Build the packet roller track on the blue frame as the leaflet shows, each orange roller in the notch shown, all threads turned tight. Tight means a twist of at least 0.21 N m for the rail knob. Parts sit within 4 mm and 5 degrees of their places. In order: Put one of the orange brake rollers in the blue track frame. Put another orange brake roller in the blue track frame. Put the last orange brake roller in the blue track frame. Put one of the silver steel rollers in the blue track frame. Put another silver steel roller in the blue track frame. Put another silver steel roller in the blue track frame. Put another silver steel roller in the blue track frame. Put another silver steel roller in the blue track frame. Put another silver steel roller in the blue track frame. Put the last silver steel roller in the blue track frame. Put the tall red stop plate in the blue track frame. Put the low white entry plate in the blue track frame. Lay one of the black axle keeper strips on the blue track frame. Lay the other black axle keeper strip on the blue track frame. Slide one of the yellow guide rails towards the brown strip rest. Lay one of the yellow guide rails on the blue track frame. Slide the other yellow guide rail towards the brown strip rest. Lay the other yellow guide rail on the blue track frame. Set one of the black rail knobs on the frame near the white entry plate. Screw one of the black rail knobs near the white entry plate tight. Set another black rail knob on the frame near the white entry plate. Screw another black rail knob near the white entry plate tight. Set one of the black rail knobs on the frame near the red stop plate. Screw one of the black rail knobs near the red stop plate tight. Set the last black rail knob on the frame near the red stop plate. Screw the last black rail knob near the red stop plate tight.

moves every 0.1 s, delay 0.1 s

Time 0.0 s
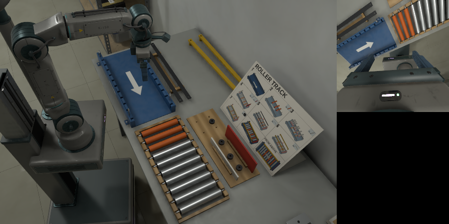C552 R476702457500600500509500400110e394643426

hold
B496500499
B487500497
B474500493
B460500490
B449501487
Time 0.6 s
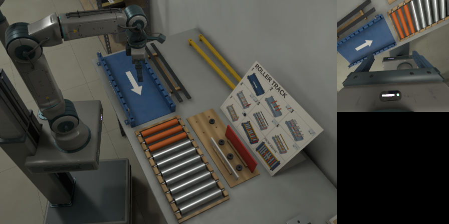C552 R468702455500600500507500400110e385643425

B441501485
B435501484
B432501485
B433501484
B437501484
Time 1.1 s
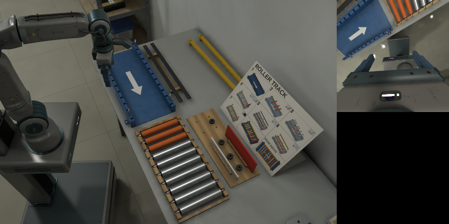C552 R440702449500600500502500400110e359643423

B444501486
B453501488
B465500492
B478500496
B492500498
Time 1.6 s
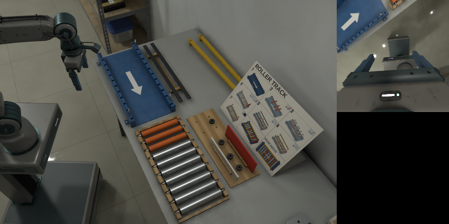C552 R416702444500600500498500400110e332643421

B506500493
B522500483
B537499469
B549498458
R502501499 B557497451
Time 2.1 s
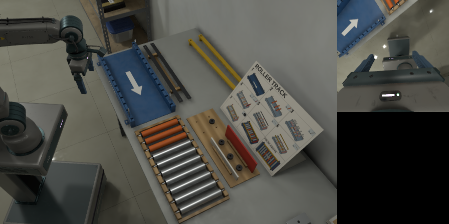C552 R426702439500600500492500400110e337643421

B563497448
B565497447
R501500499 B564497449
B558497453
B549498460
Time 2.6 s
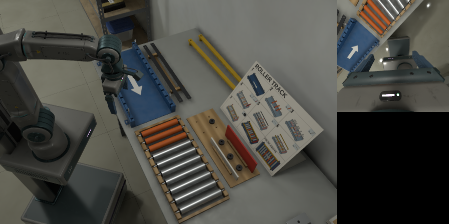C552 R459702415500600500474500403110e368643414

B537499471
B523499483
R498499502 B509500495
B503500507
R498499501 B503500521
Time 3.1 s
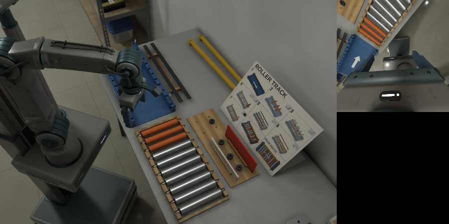C552 R471702404500600500467500406110e383643408

B506500533
R501501500 B509500545
B512500555
B514501564
B516501572
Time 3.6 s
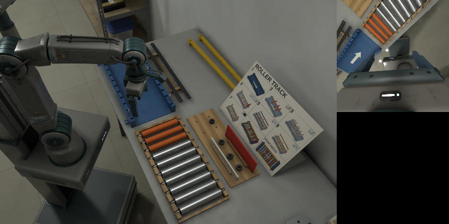C552 R476702416500600500480500402110e387643409

R500500501 B517501578
B518501582
B518501585
B518501585
B518501584
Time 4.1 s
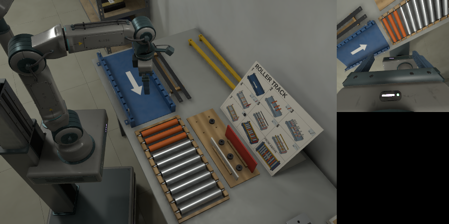C552 R480702444500600500508500400110e396643411

B517501580
B516501575
B514501567
B512501558
B510501547
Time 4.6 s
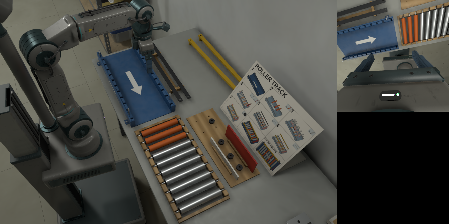C552 R476702469500600500534500406110e404643417

R500499499 B508501535
B505500522
R501500499 B502500509
hold
hold
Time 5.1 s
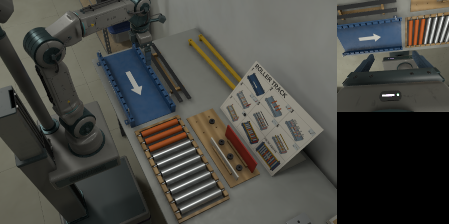C552 R473702478500600500542500409110e407643420

hold
hold
R501507496500500500496 B500500500
R503515491500500500486
R505526485
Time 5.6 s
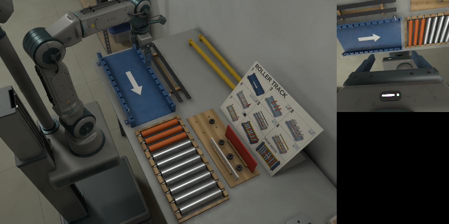C552 R474705476500600500542500409096e407643419

R507534480500500500488
R508542476
R509547474500499500489
R509549473
R509549473500500500488
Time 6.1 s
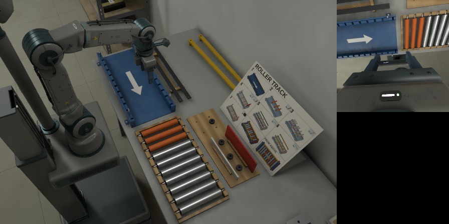C552 R477724466499600500543500410073e406643418

R509548473500500499500
R510549472500500499488
R510549472
R509548473500500500490
R508544475
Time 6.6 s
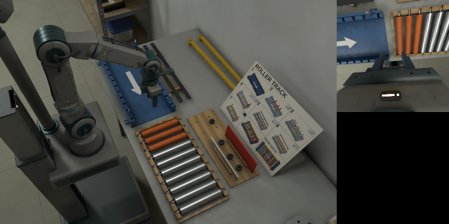C552 R482749451500600500543500410039e412643422

R507539478500499500496
R506529483
R504519489
R502510494
R501505497
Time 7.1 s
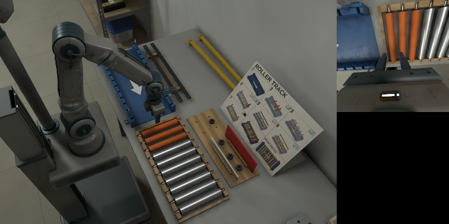C552 R485765442499600500544500410035e423644428

hold
R500500500
hold
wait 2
R503507502
R505515505
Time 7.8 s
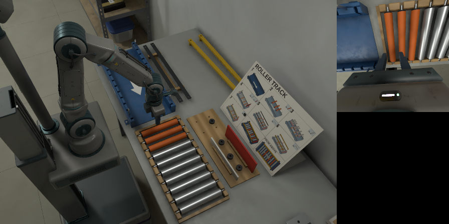C552 R485766442500600500544500410035e424645429

R508526507
R509534508
R507537506
R504535503
R501528501
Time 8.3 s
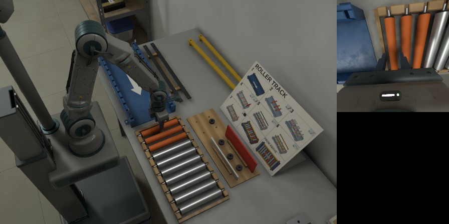C552 R489781445499600500544500410035e437649437

R501521500
R500511500
hold
hold
R500500500500500499479
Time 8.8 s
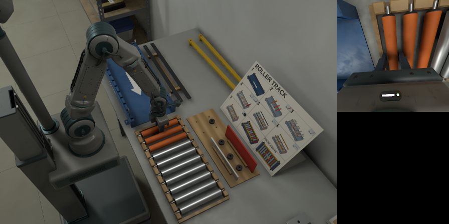C552 R489788445500600500544500410035e445653440

hold
hold
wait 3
R500491500
R500481500
R500467501
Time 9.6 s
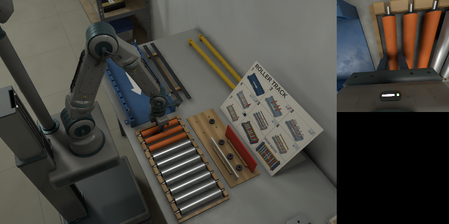C552 R489786445500600500544500410027e442651439

R499457502
R496454509
R491459517
R485471530500500501500
R480481541
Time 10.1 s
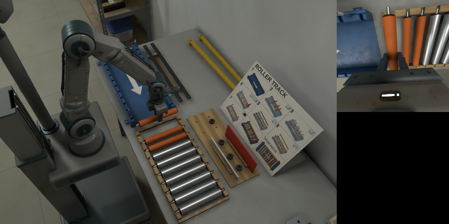C552 R487768449501600500544500410027e428646433

R476491548
R474497551
R473500553
R473500554
R473499553
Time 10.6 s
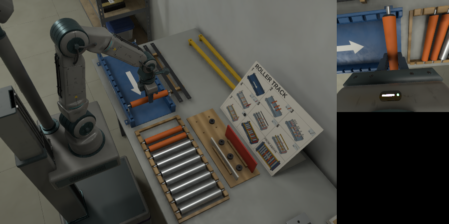C552 R475763473500600499544499410027e422645435

R474499553
R474499553
R474500553
R473500553
R474499553e498509529
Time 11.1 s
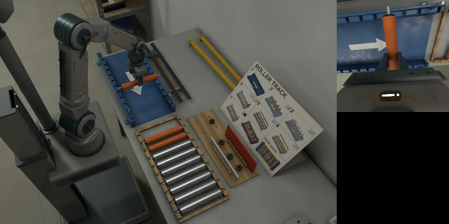C552 R461763503500600499544499410027e423648448

R474499553e496510530
R474499552
R475500549
R478503544
R483511533
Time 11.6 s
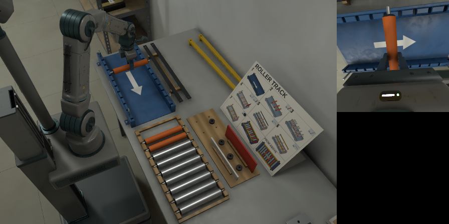C552 R449763527500600499544499410027e422652461

R489519522
R495521510
R498518503
R500511500
R500505500
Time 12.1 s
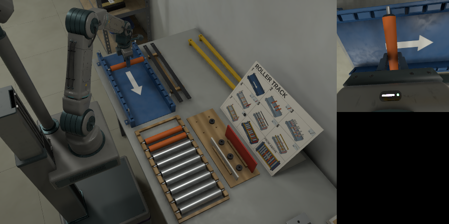C552 R444772537500600500544500410027e422658471

hold
hold
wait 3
R501506500
R502512500
R502516500
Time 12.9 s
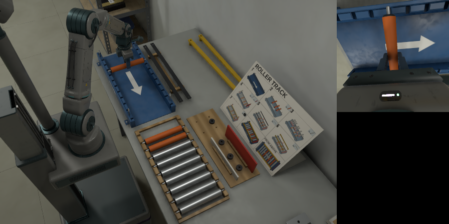C552 R444774537500600500544500410027e422659472

R501515500
R500513500
R500511500
R500506500
R500503499
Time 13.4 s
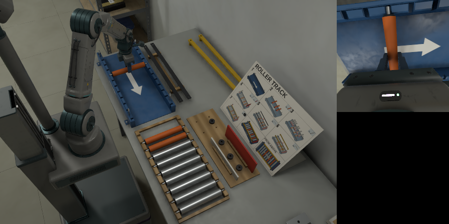C552 R444781537500600500544500410027e424662476

hold
hold
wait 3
R500500500500500500510
R500500500500500500508
hold
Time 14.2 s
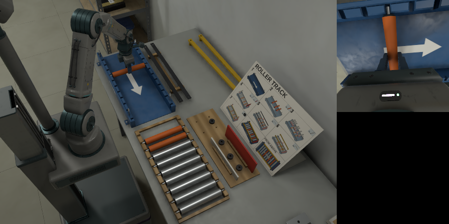C552 R444782537500600500544500410032e424662477

hold
R500495500
R500488500
R500478498
R501468495
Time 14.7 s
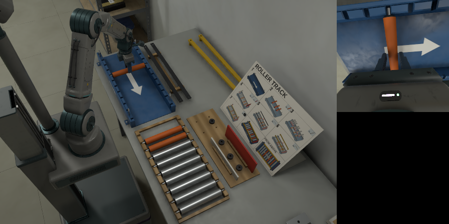C552 R444779537500600500544500410035e424661476

R505465489
R509471481
R514481469
R518491458
R521497451
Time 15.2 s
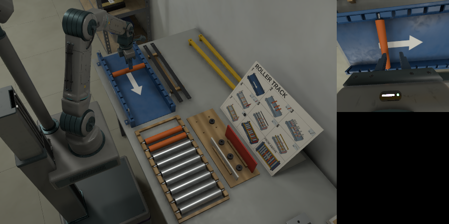C552 R448766527500600500544500410035e422654464

R522500449
R523500448
R523500448
R522500448
R522500448
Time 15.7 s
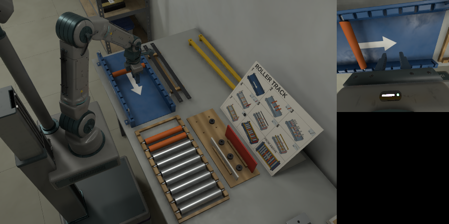C552 R461766499500600500544500410035e422647445

R522500448
R522500448
R523500448499500499500
R523500448
R522500448
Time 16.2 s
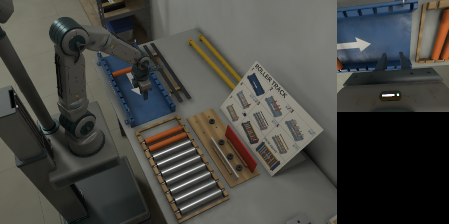C552 R471766475500600500544500410035e421645436

R522500448
R522500447
R523500448
R522500450
R520500454
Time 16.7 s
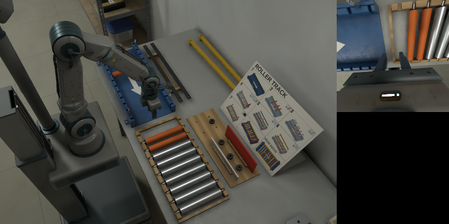C552 R482766448500600500544500410035e422644429

R516500463
R511500474
R507500485
R504500492
hold
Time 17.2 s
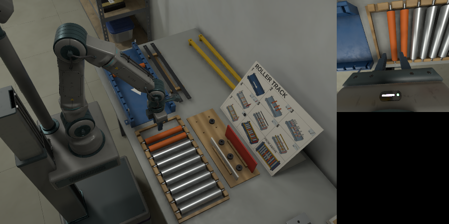C552 R488766433500600500544500410035e425645427

hold
hold
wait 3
R503506501
R507514503
R511526506
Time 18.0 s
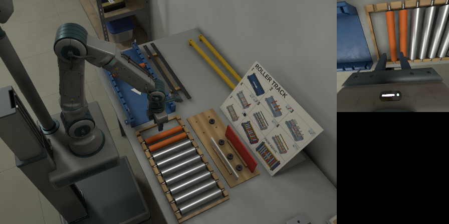C552 R488766433501600500544499410035e426645428

R513534507
R510538505
R506535503
R502529501e526512512
R501521501
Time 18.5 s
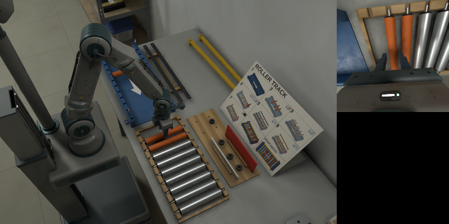C552 R493782435500600499544499410035e443651436

R500512500500500500500
hold
hold
R500499501500500500479
hold
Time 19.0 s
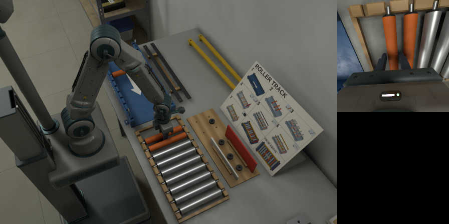C552 R493788436500600499544499410035e448654438

R500500500
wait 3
R500491500
R500481500
R500466501
R498456503
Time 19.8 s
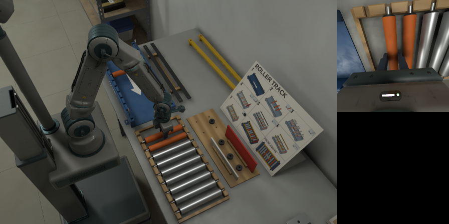C552 R493785436500600499544499410027e445652437

R495454509
R490459518
R485472531
R480482542
R476492550
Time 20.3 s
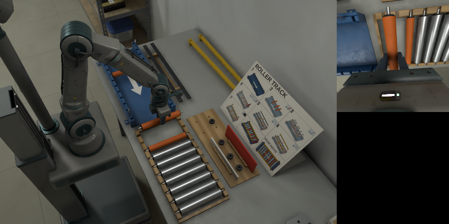C552 R490765443500600499544499410027e427645431

R474497553
R473500554
R473500554
R473500554
R473499554
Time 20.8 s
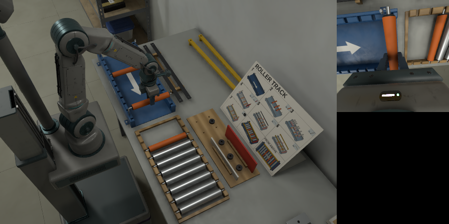C552 R477763469500600499544499410027e422645435

R473499554
R474499553
R475501550
R478503545
R483511534501500500500
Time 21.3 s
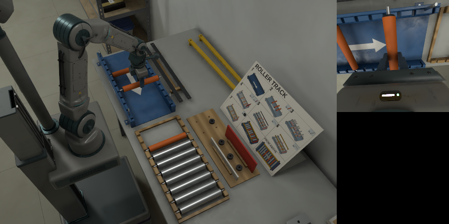C552 R463764499500600499544499410027e423648447

R489519523
R495521511
R498518504
R500511500
R500506500
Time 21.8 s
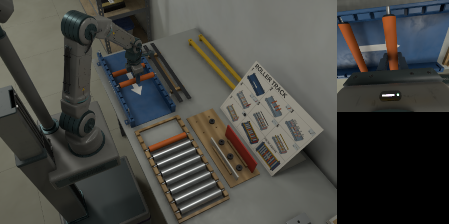C552 R459772507501600500544499410027e425650455

hold
hold
hold
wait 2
R500505499
R501511499e501504510
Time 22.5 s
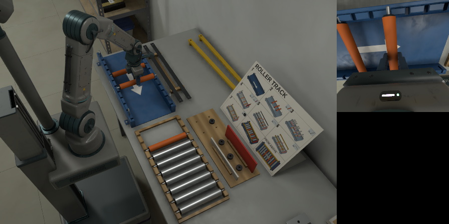C552 R459773507501600500544500410027e426651456

R501516500e502506513
R500516501
R499513500
R500510499
R500506499
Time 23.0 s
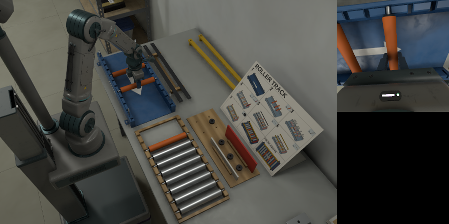C552 R459781507501600500544499410027e427654461

hold
R500500500
hold
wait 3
R500500500500500500510
R500500500500500500508
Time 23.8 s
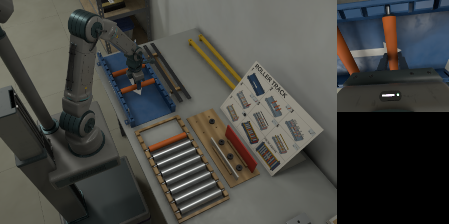C552 R459782507501600500544499410027e428654462

hold
hold
R500495500
R500488499
R501478498
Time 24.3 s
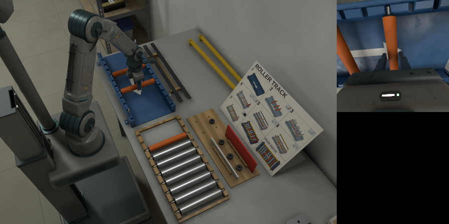C552 R459782507501600500544499410035e427654462

R502468496
R504466489
R508471480
R513481468
R518491458
